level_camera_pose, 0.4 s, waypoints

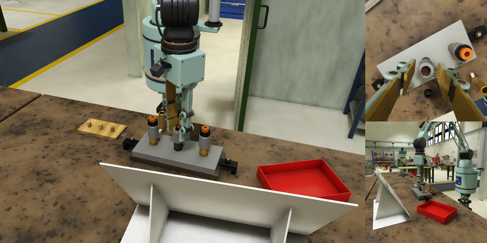R -5 508 754, 0 100 0, -58 0 81, 49. Camera 624, 1 54 84, 100 -1 0
R499627439500600500442500581049

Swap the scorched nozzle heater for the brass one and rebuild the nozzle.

R499627439500600500442500581009
